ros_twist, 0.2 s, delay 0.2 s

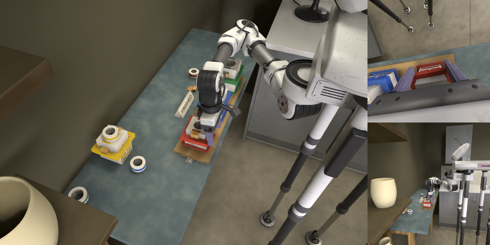R 467 99 76, -16 0 -99, -5 100 1, 76. Base. Camera 312 718 830, 27 -61 -74, -92 -40 0

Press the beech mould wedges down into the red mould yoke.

twist: {linear: {x: -0.016, y: 0.000, z: 0.000}, angular: {x: 0.00, y: 0.00, z: 0.00}}
gripper: {position: 0.076}
cmd_vel: {linear: {x: 0.000, y: 0.000}, angular: {z: 0.00}}
